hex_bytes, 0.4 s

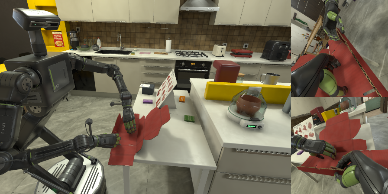R -180 607 731, 4 53 85, 100 0 -5, 10, tips 17 36 122, 21 59 123, 4 64 124, -13 63 122, -27 64 109. L -89 637 841, 28 96 -3, 0 3 100, 64, tips 12 -7 124, 20 -85 125, 4 -86 125, -12 -88 122, -28 -89 109. Base. Camera 1394, 1 43 90, 100 -2 0

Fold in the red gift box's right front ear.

8068047FC800800800FFF80C8A27B07F67A67E28007DD7F380080080080080080080080080080080080056E800800800800800800800800800800800800800800800800800800
